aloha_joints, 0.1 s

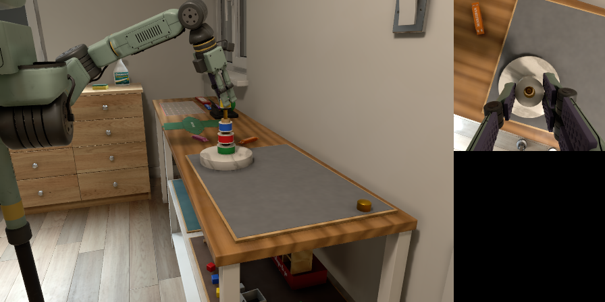R joints -86 101 65 111 86 93 -43, 677 229 212, 36 10 -93, 26 -97 0, 33. Torso joints 583. Base. Camera 382 -722 369, 29 91 -31, 95 -31 -2
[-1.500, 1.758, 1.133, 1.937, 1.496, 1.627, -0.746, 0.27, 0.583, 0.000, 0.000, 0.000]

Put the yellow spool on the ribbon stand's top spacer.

[-1.508, 1.735, 1.158, 1.962, 1.520, 1.608, -0.755, 0.25, 0.583, 0.000, 0.000, 0.000]
